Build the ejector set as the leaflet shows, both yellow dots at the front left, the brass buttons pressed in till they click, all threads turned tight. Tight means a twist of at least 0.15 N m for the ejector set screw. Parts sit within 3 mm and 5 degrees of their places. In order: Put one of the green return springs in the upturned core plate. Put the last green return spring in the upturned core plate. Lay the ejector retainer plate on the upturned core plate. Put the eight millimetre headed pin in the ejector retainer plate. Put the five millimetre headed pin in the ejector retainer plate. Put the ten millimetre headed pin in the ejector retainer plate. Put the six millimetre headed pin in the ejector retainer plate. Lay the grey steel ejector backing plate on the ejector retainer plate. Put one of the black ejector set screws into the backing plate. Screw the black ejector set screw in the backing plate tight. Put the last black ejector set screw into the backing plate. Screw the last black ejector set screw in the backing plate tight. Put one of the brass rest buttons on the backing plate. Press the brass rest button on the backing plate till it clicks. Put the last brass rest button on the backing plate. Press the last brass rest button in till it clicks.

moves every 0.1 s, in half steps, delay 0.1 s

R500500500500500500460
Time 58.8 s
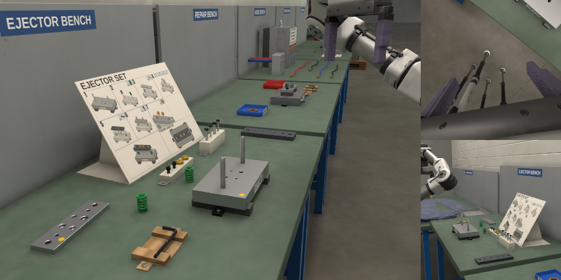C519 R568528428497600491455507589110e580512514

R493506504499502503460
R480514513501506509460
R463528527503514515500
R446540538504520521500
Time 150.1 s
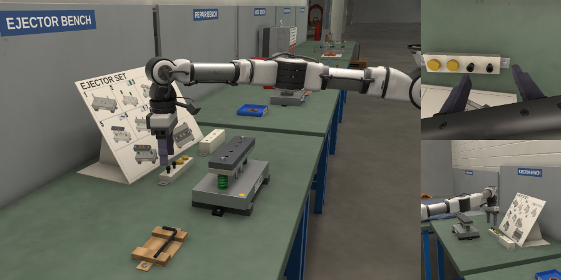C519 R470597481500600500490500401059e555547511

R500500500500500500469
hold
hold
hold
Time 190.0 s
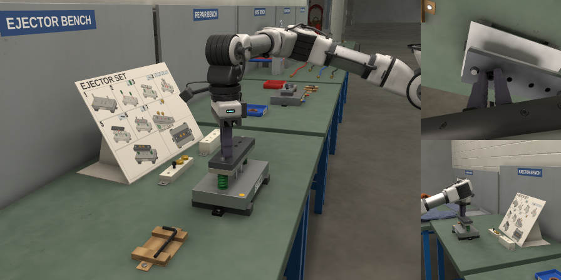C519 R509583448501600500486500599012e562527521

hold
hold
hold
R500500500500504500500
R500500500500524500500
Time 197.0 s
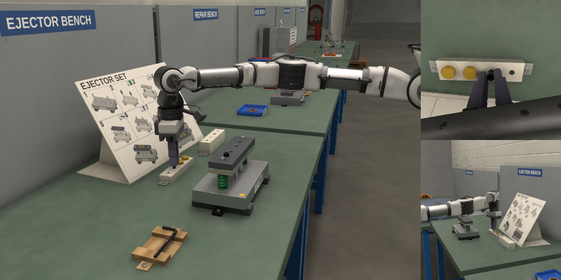C519 R474604490500600500489500401012e558549523

R519444492
R539436486500496500500
R564440477500492500500
R580444469500492500500
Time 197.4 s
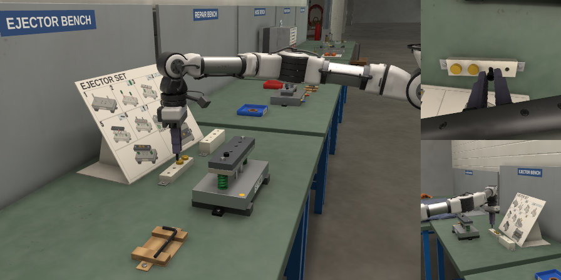C519 R478593488500600500490500400012e560543526

R585446468500492500500
R585446468501490497500
R586448467501490497500
R585450466499484498500
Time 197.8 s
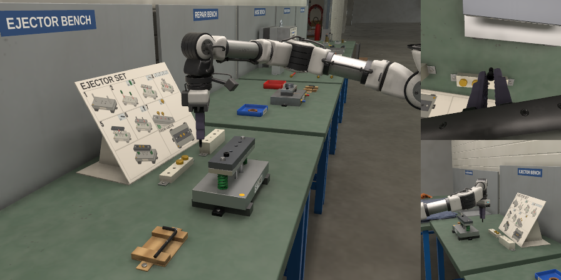C519 R495582482499600500497500400012e567537537

R585452466499470498500
R574462471499456498500
R553480479499442498500
R534496487499440498500
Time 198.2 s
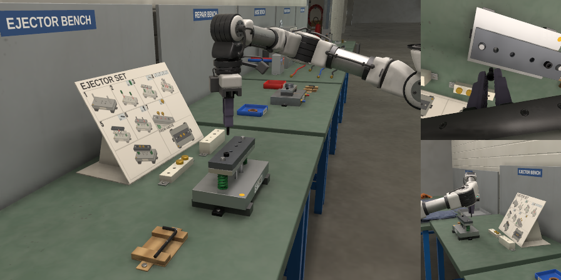C519 R511573476500600500513500401012e571532542

R521504491499446498500
R513510494500460500500
R507518496500476500500
R503518498500490500500
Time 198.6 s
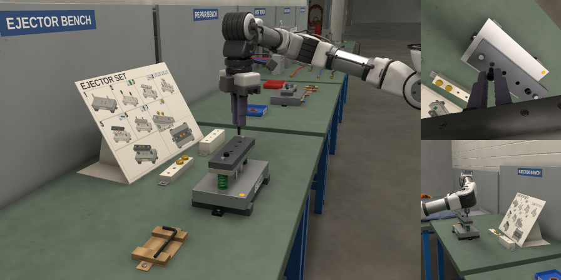C519 R518572473500600500553500415012e572534543

R500510500
hold
hold
hold
hold
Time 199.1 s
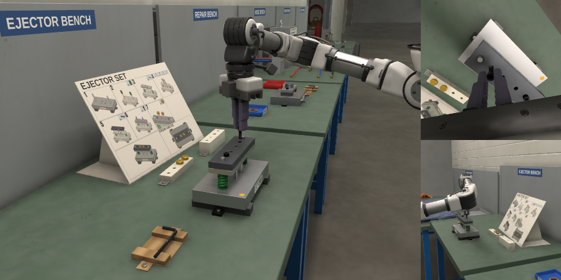C519 R518575473500600500557500418012e572535544

R499502498
R497508499
R497512499
R498512501
R500512500
